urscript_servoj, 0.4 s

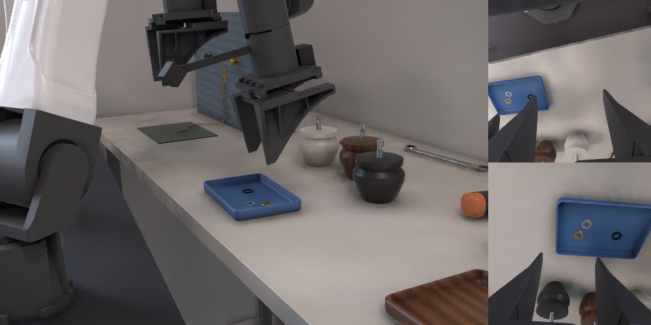R joints 40 23 97 51 98 39, 343 -58 87, 21 1 -98, -1 100 0, 60. L joints 34 2 104 70 90 32, 261 135 166, 5 -3 -100, 4 100 -3, 75. Camera 90 -712 268, 32 91 -27, 94 -34 -3
servoj([0.6937, 0.3976, 1.6870, 0.8879, 1.7022, 0.6728]) # right
rq_move(50) # right
servoj([0.5989, 0.0410, 1.8169, 1.2287, 1.5711, 0.5630]) # left
rq_move(0) # left

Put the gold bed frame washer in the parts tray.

servoj([0.6938, 0.3859, 1.6873, 0.8946, 1.7052, 0.6728]) # right
rq_move(0) # right
